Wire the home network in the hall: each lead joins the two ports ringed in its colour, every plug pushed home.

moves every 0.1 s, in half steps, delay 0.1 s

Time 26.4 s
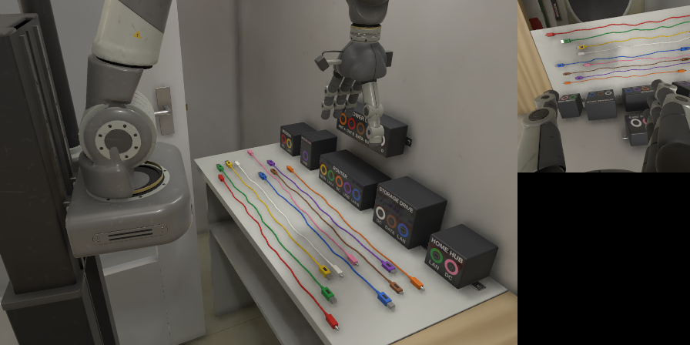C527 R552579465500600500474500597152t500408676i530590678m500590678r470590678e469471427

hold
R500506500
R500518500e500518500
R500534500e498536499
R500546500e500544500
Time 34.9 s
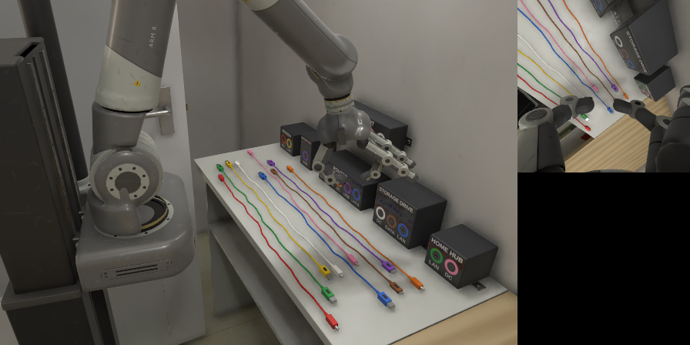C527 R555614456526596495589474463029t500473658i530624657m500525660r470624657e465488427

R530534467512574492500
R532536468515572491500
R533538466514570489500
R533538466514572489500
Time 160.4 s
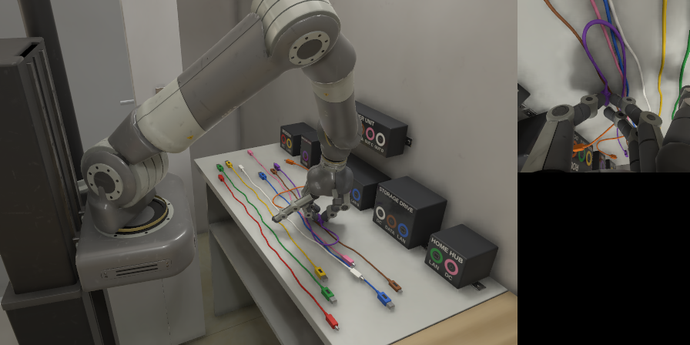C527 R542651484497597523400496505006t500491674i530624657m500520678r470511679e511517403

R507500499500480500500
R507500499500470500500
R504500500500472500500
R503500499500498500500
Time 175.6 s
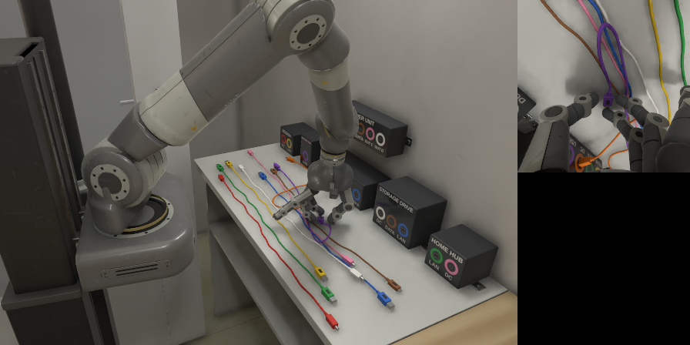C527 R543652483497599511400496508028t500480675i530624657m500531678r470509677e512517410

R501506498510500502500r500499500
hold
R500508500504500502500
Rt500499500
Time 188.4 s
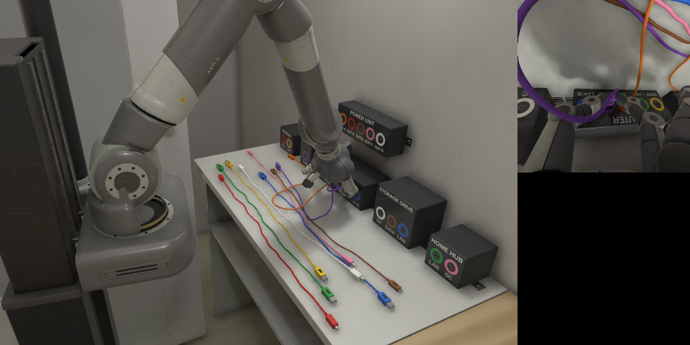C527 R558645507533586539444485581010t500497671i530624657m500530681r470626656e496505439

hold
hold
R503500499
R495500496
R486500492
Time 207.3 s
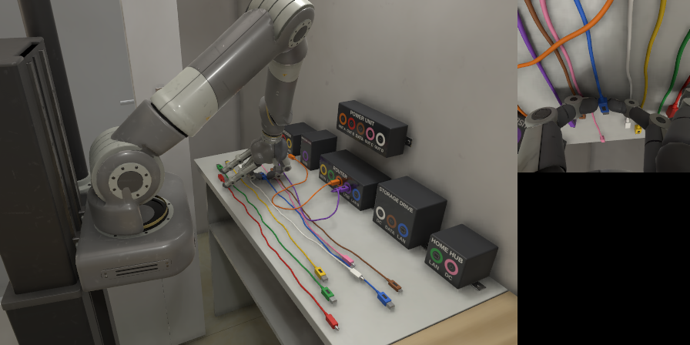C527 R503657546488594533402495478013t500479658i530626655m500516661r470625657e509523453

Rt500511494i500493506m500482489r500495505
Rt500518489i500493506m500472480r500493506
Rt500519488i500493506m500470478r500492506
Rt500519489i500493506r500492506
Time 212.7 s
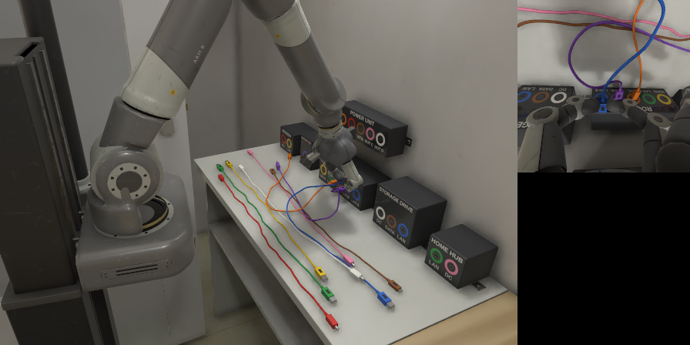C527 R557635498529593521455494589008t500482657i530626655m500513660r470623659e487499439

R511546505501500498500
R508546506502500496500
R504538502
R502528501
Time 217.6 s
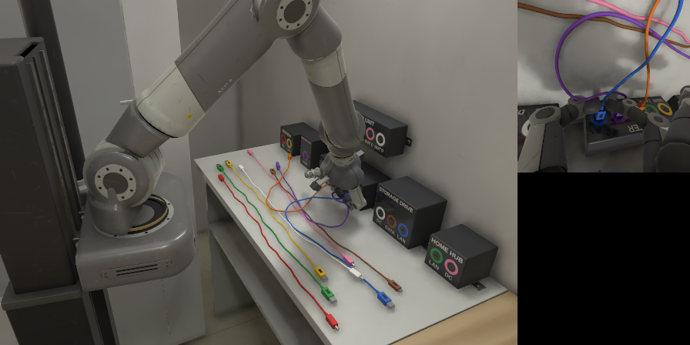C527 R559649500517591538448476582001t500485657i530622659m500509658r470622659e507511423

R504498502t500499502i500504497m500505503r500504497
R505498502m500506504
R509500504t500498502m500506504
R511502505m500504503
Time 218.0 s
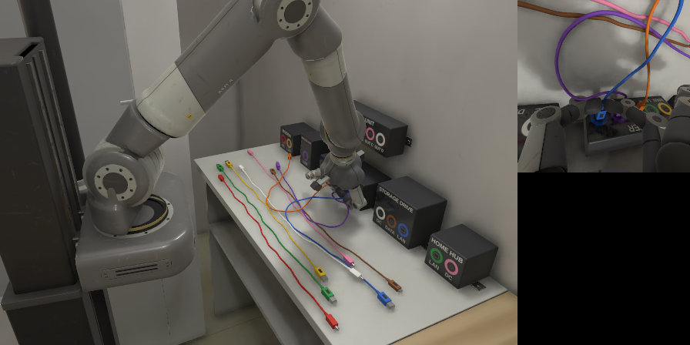C527 R559649500517591538448476582003t500486657i530624658m500512660r470624657e507512423

R515498507t500499502m500501500
R518496508m500499499
R522498510501500498500
R523498513m500498499
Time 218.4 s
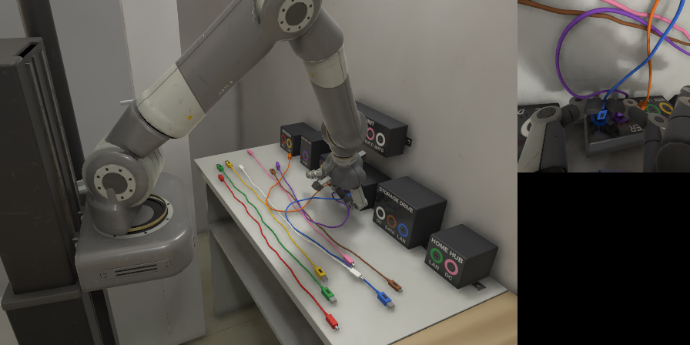C527 R560649500516591537448476582004t500486657i530625657m500514661r470625657e508512423

Rt500497503
hold
Rt500496504
hold
R517496510t500488504m500507499
R506496505t500484504m500510499
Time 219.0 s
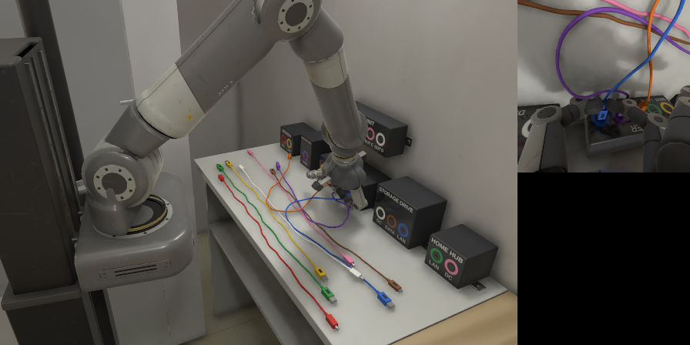C527 R560649500517591537449476583003t500487657i530625657m500513660r470625657e508512424

R500496500t500483504m500508500
R501500498t500486503m500503500
R496502498t500497500
Rt500504498
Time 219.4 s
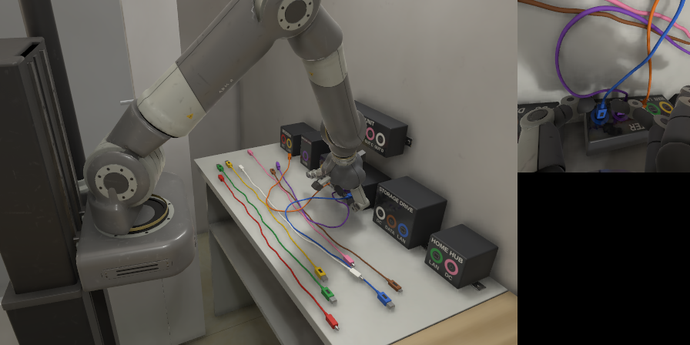C527 R560649500517591538448476582027t500471660i530625657m500521660r470625657e507512423

Rt500506498
hold
R500498500
R495482496
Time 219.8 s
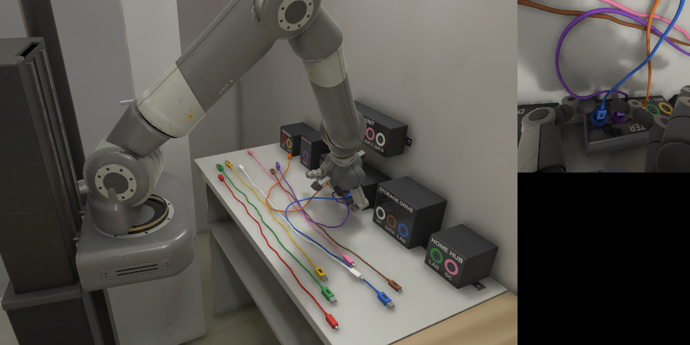C527 R559649500517591538448476582022t500476658i530625657m500521660r470625657e507511423

R490462489
R482444477
R475430469500502500500
R468432459502522505500
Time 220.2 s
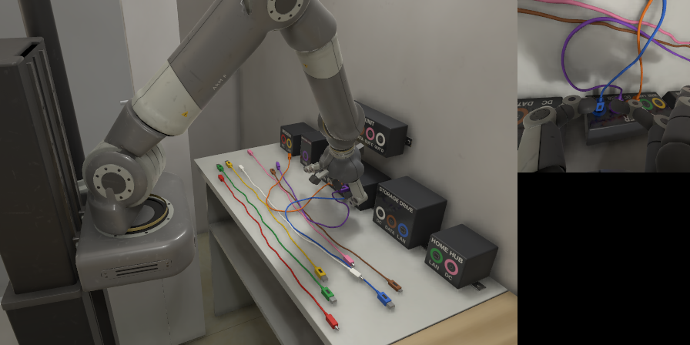C527 R557639497518591538448476582022t500476658i530625657m500521660r470625657e498504417

R466444454503548512500
R468458455503562517500
R471470456505568518500
R474478460505572518500
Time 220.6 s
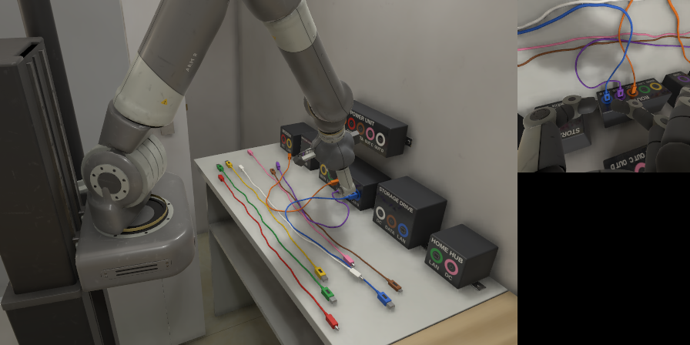C527 R549628487523592533484470594022t500476658i530625657m500521660r470625657e480493418

R478480461506572516500
R484484462507570514500
R488488459509570515500
R491490461509572513500
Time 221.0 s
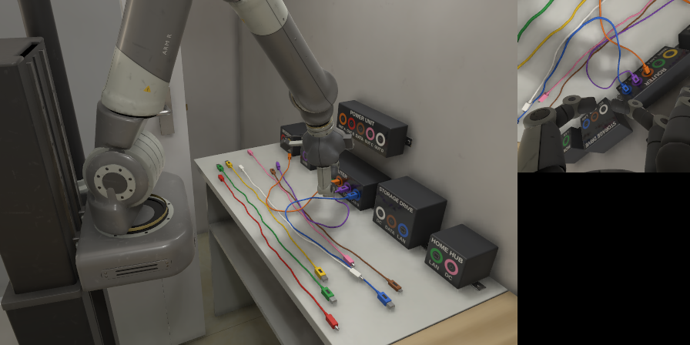C527 R545624478527593524539466585022t500476658i530625657m500521660r470625657e468488423

R495492463508572512500
R498496462508570510500
R502498461508570510500
R504500462509572509500
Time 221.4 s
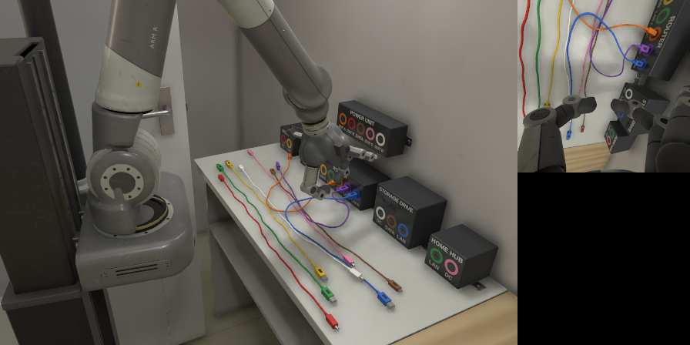C527 R544623469530594515581466548022t500476658i530625657m500521660r470625657e462487426

R507502466509572509500
R509504465510572507500
R511506466510572507500
R511506466508572506500
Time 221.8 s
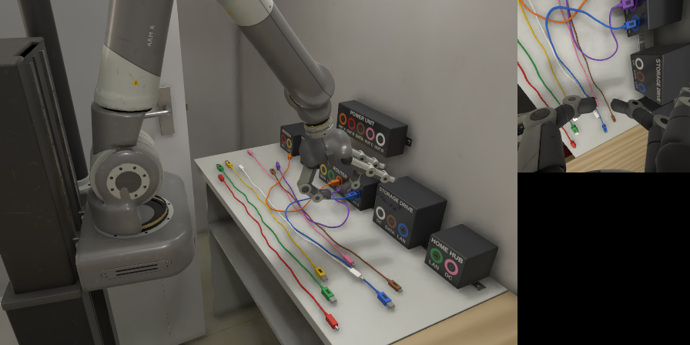C527 R546623461530595506595470495022t500476658i530625657m500521660r470625657e462487427

R513506466509572504500
R512506468510572502500
R511506466510572502500
R513506466510574502500
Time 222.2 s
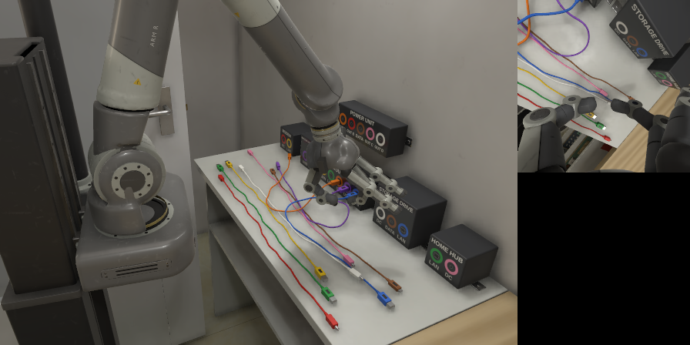C527 R548625453528596498578476443022t500476658i530625657m500521660r470625657e465488430

R513506466508572501500
R513508466509572500500
R514510469509572500500
R517512468507572499500
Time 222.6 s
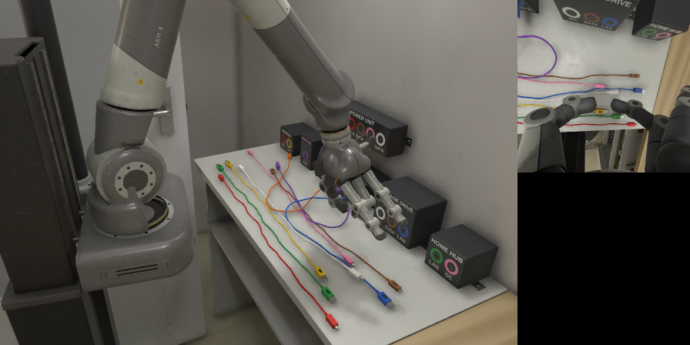C527 R551626445523597491535483408022t500476658i530625657m500521660r470625657e469490433

R518514469507572499500
R520516470507572499500
R522518470506572496500
R526522472506572496500
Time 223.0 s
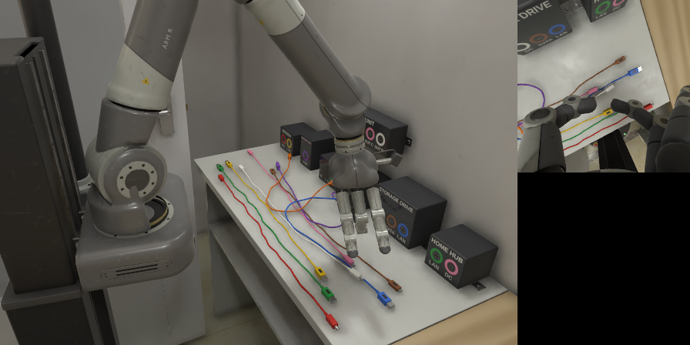C527 R555630438517597485480488403022t500476658i530625657m500521660r470625657e476493438

R528524473506572496500
R532530473504572495500
R535534476503572497500
R539538478502566496500
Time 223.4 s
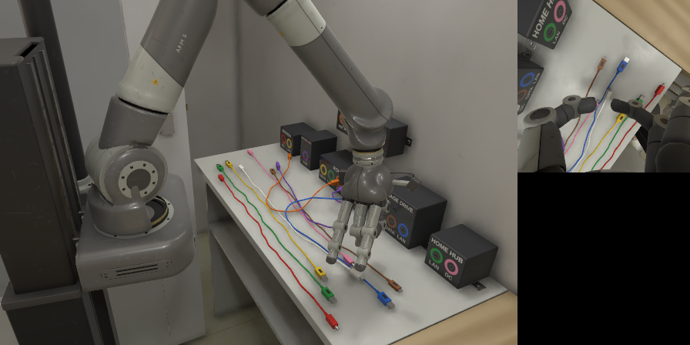C527 R562636432510598481430493429021t500476658i530625657m500521660r470625657e486500445

R543540478502558495500
R534534483502536496500
R525524487501512498500
R515514491
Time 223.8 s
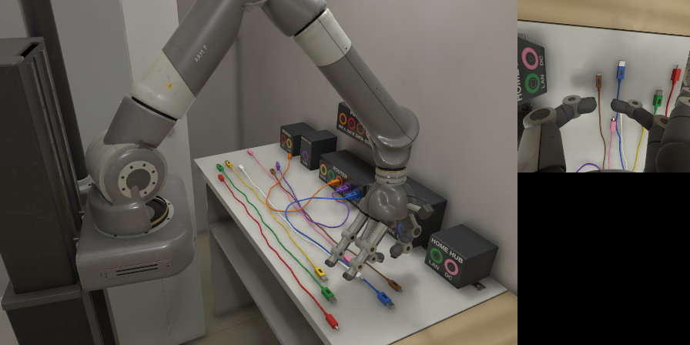C527 R570644428504598480409496458021t500476658i530625657m500521660r470625657e496508449

R507508494
R503504499
hold
hold
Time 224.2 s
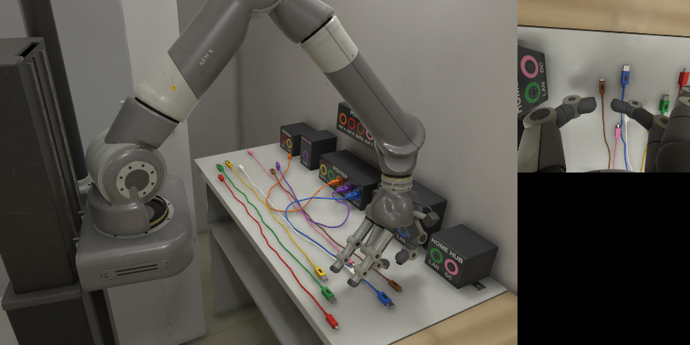C527 R572645427505598480409496458021t500476658i530625657m500521660r470625657e497509449

hold
R496518505500494500500t500499500
R494538508499488502500t500504498i500498501m500492497r500498502
R495548506499490502500t500502500i500499500m500498500r500499500
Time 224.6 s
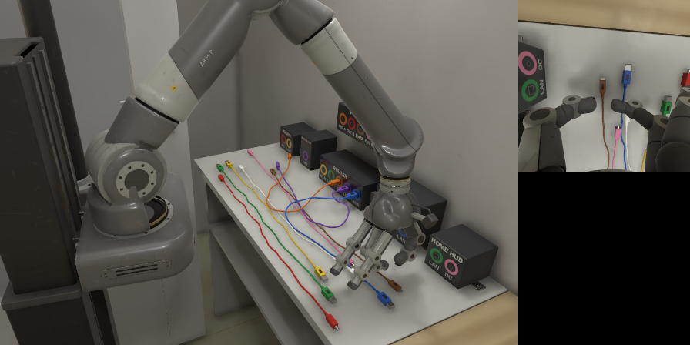C527 R571650428505598480411496454020t500477658i530624658m500520659r470625657e499511449

R498544505500494500500t500505498i500499501m500492497r500499501
R497534501t500511495i500495505m500484492r500496503e516514498
R500522500t500500501i500501499m500502502r500504496
R500510500r500503497
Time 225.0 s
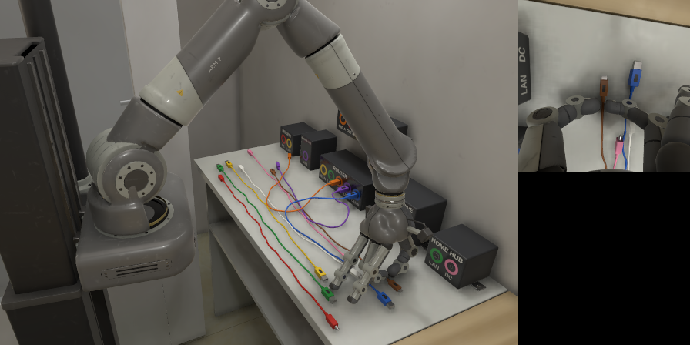C527 R570658428506598480413495452001t500484655i530621660m500508655r470621660e503515450

hold
hold
Rt500497501
Rt500504501m500496500
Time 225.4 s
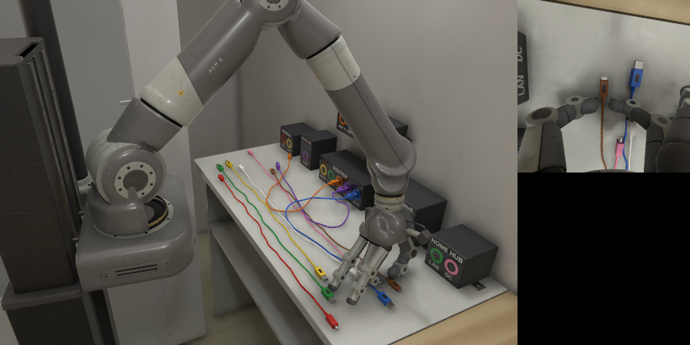C527 R570658428506598481413496452015t500480657i530624657m500518660r470624657e503515450

Rt500505501m500495500
Rm500495500
Rt500504500m500495500
Rt500503500m500495500
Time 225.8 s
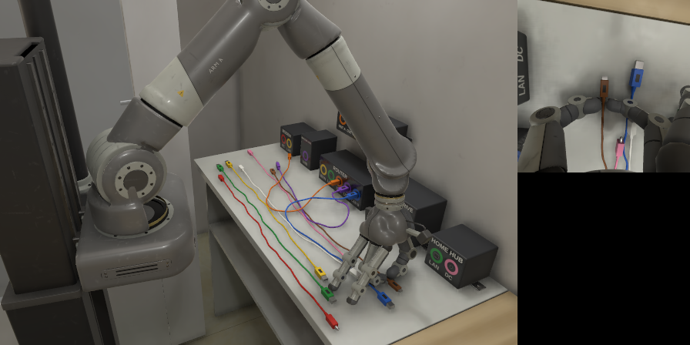C527 R571658429506598481413496452005t500485658i530624657m500513660r470624657e503515450

Rt500503500m500495500
Rt500504500m500495500
Rt500501500
Rt500506496i500497503m500489493r500497502
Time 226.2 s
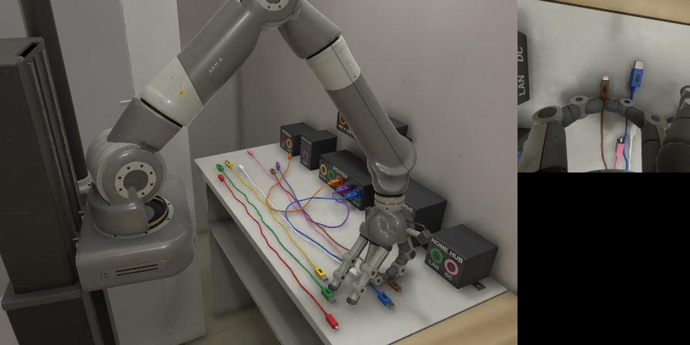C527 R571657429506598481413496452000t500487658i530624657m500509661r470624657e503515450

Rt500513491i500494505m500478484r500493506
Rt500520486i500493506m500469475r500492506
Rt500518488i500492506m500472478r500492506
Rt500515491i500492506m500476483r500492506
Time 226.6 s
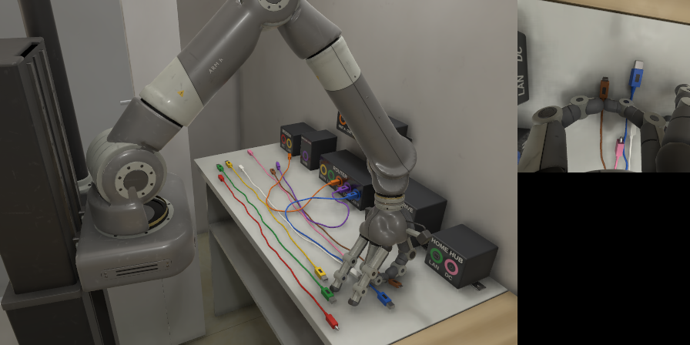C527 R570658428505598480413495452000t500488657i530617663m500508660r470618662e503515450

Rt500515490i500492506m500474482r500492506
Rt500517488i500492505m500472479
Rt500518487i500508494m500471477r500507494
Ri500516488r500515486
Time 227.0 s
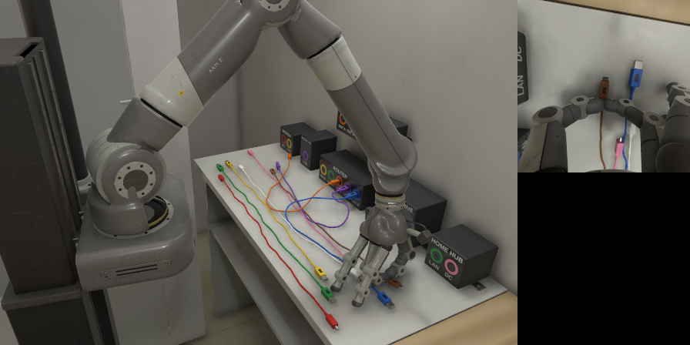C527 R570657428505598480413495452000t500488658i530611667m500508661r470617663e503515450

Ri500514489
Ri500508493
Rr500501500
Rr500499501
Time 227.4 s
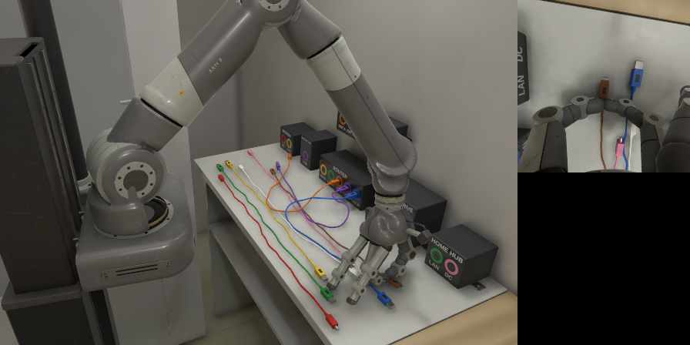C527 R571658429506598481413495452000t500488658i530626656m500508661r470629652e503515450

Rr500497503
hold
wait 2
R497482501
R491462505500496500500
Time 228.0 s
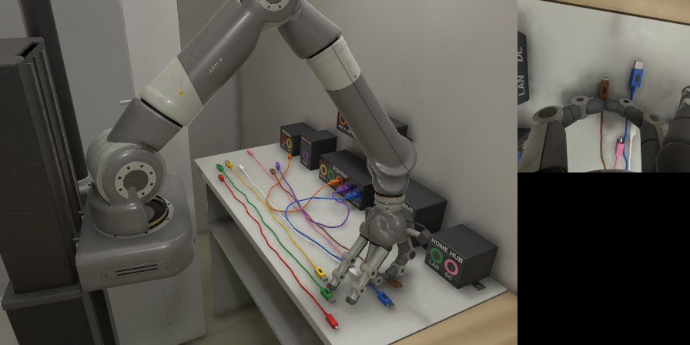C527 R570657429505598481413495452000t500488658i530626656m500508661r470626655e502514450

R485450518500484500500
R482448531502468501500
R482456536503456503500
R483466534505450504500
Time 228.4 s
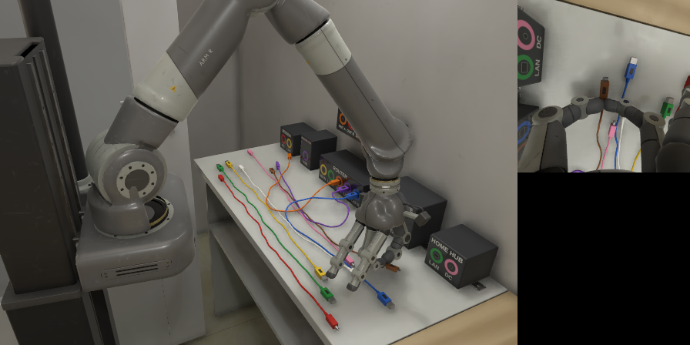C527 R567646433509598483422496437000t500488658i530626655m500508661r470626655e493505447

R486476531505448504500
R484480530502446505500
R483484532502446505500
R483488532504448506500
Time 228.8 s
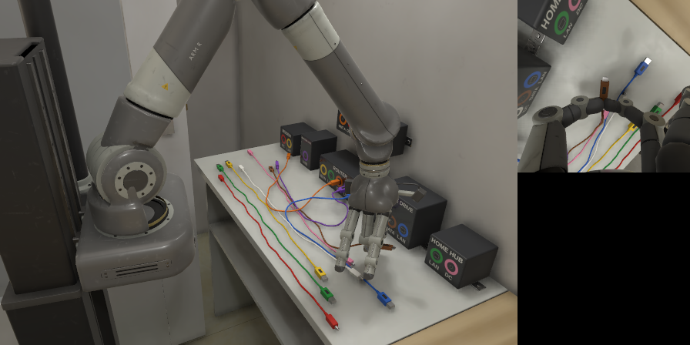C527 R564641441511599489455495411000t500488658i530626655m500508661r470626655e488500441

R483490532504448506500
R483494532502448505500
R481496533502448505500
R479500537501448507500e502496481
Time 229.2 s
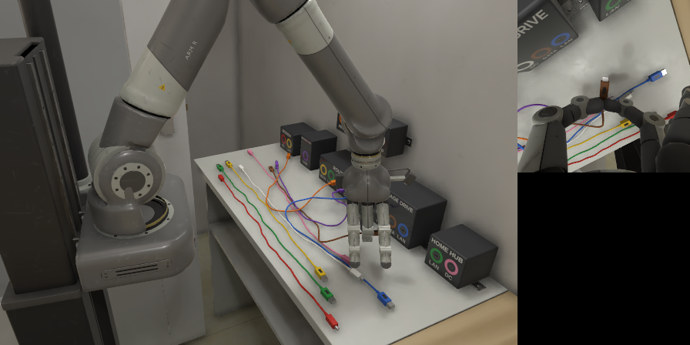C527 R560639448510599495494496400000t500488658i530626655m500508661r470626655e487498437

R480504539499448506500
R485510539500448504500
R491528533500456504500
R502542521500466504500
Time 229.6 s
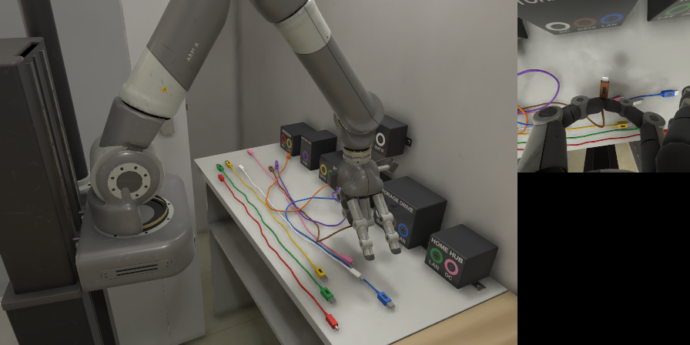C527 R556641457508600498534496406000t500488658i530626655m500508661r470626655e489500436

R507542508501480503500
R510528498500494500500
R506514496
R503508497
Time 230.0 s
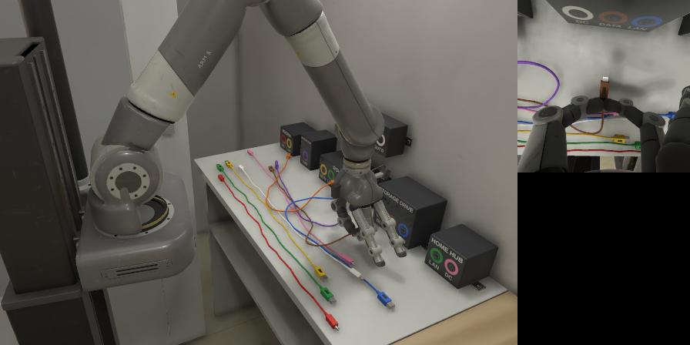C527 R557649458506600499546496411000t500488658i530626655m500508661r470626655e495503437

hold
hold
hold
R519500511
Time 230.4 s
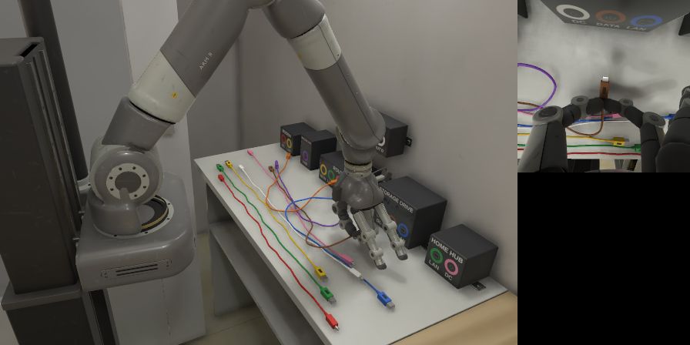C527 R558649458506600499545496411000t500488658i530626655m500508661r470626655e495504437

R541500521500502500500
R553500528500504500500
R555500529501504498500
R545500522
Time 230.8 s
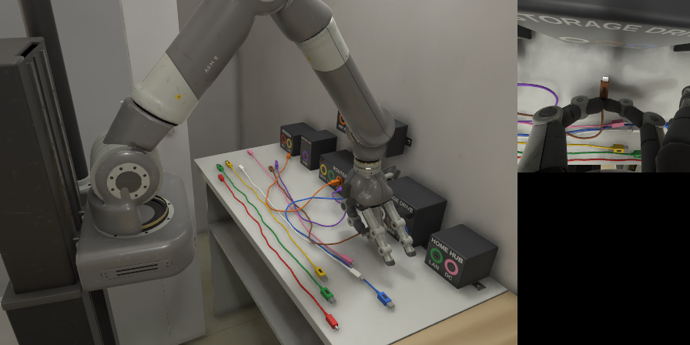C527 R567649463506600499544496410000t500488658i530626655m500508661r470626655e500509440

R531500514
R520498509
R513498506
R509496504
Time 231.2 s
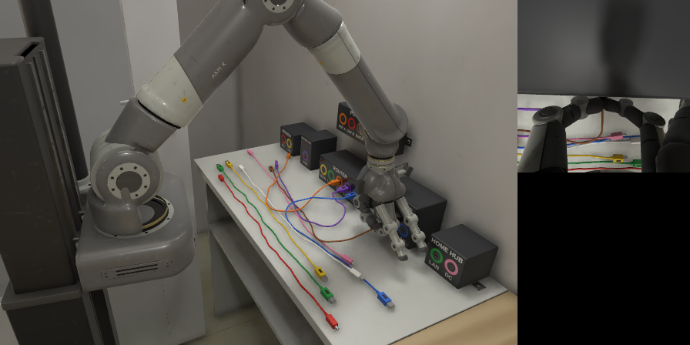C527 R573649466507600499543496410000t500488658i530626655m500508661r470626655e503511441

R507494503501502498500
R510492502501504498500
R512490503498506499500
R512492503
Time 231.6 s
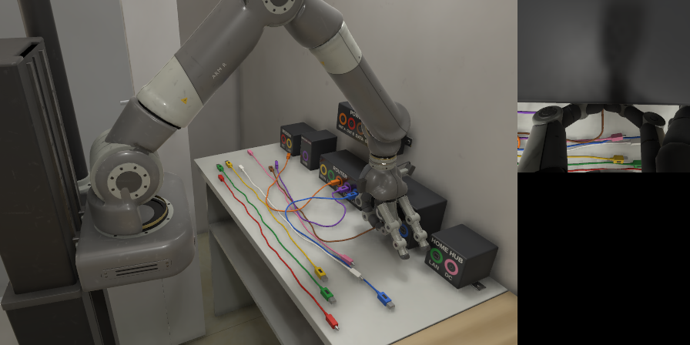C527 R574649466507600498541496409000t500488658i530626655m500508661r470626655e503512442

R510494502501502498500
hold
hold
R514492504
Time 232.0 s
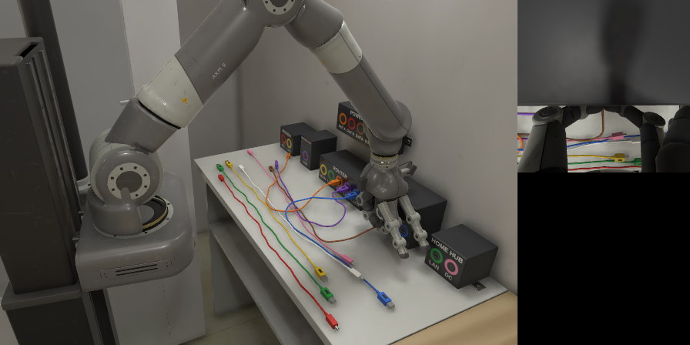C527 R574649466506600498540496408000t500488658i530626655m500508661r470626655e503512442

R518492504
R520492505
R523490504
hold
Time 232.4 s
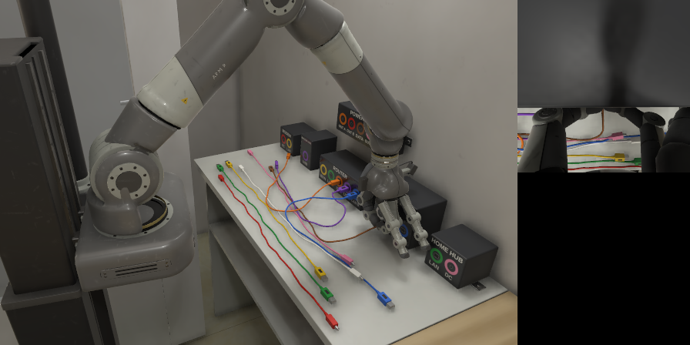C527 R575648466506600498540496409000t500488658i530626655m500508661r470626655e504512442

hold
hold
R509494500t500499499i500499501m500490492r500499502
R502494496t500490501m500512499
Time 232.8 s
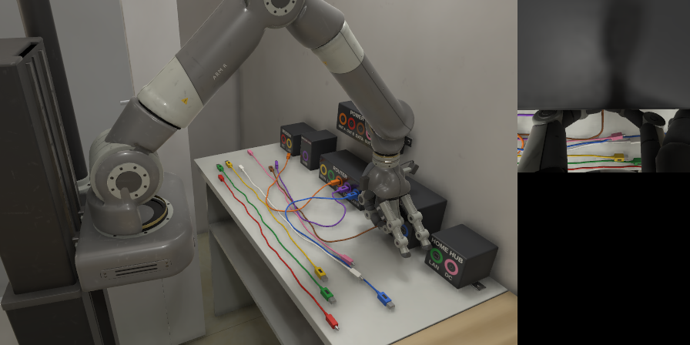C527 R575648466506600498540496409000t500488658i530626655m500508661r470626655e503512442

R499494497t500489500m500515498
Rt500490499i500499501m500516500
R498500499t500497499m500505501
Rt500501500m500499501
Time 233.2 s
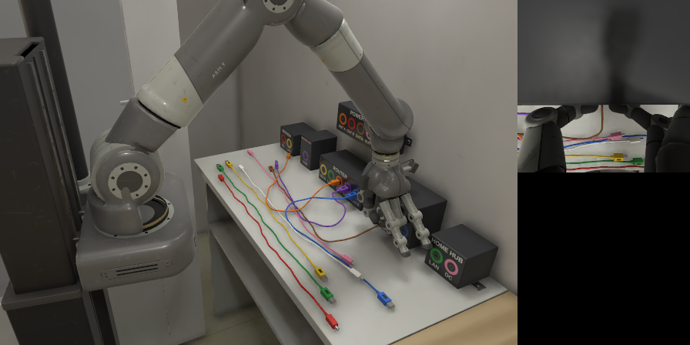C527 R575647466507600498540496408021t500477658i530625657m500522659r470624658e503511442

Rm500497501
hold
R495492496t500496500m500504500
R486476492
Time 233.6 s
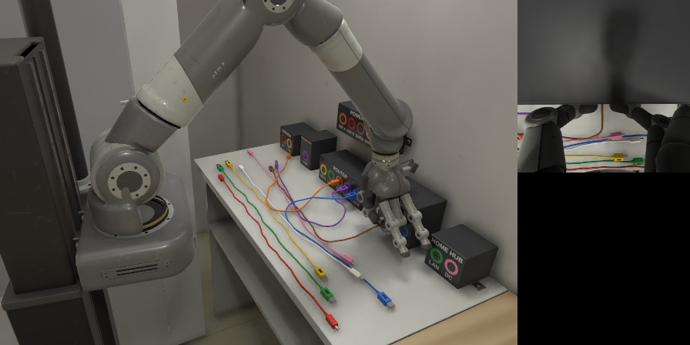C527 R575647466507600498540496408017t500479658i530625657m500519660r470624658e502510441

R473464481500506500500
R462462467501514498500e459462475
R459474460502528495500
R466488458501550492500
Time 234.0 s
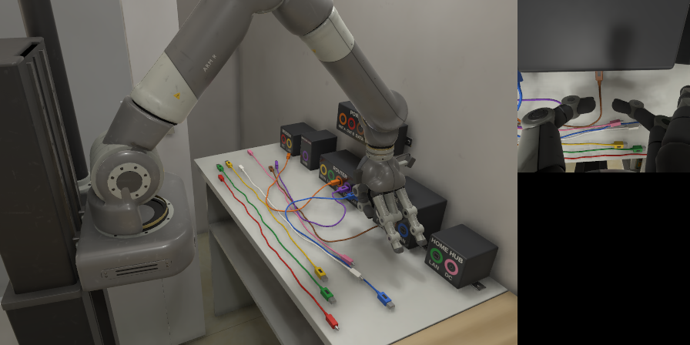C527 R569640460509600498532496405026t500475658i530625657m500524660r470624658e493503437

R471498467500564489500
R477502472500568489500
R479504473499568488500
R481506474496568489500
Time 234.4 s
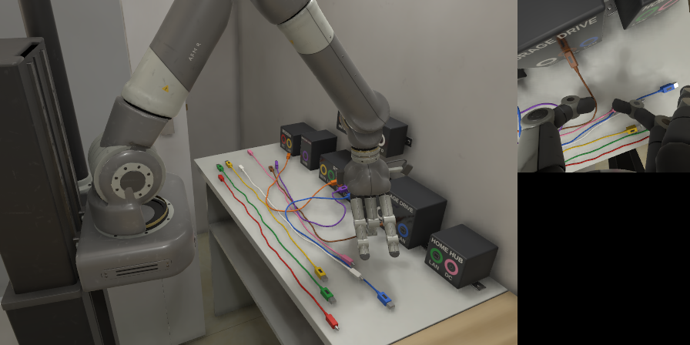C527 R563640453515599494484496401026t500474658i530625657m500524660r470623658e486499442

R479506478494568489500
R479508478493568490500
R480508476491568491500
R481510474491568491500
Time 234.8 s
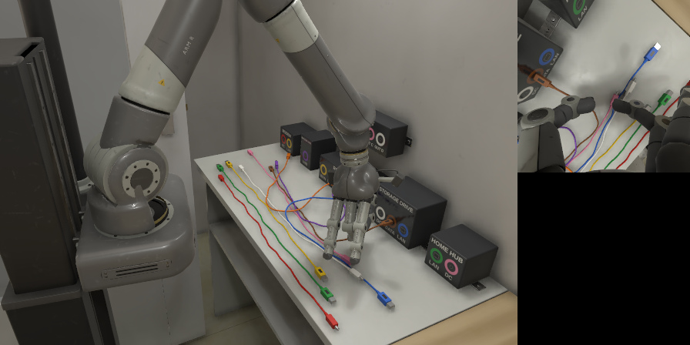C527 R558641447516597482436496423026t500474658i530625657m500524660r470624658e481501453

R479512473490566493500e485530577
R476514470489566495500e484544594
R479514473489552495500e486544579
R484510477493526497500e493526545
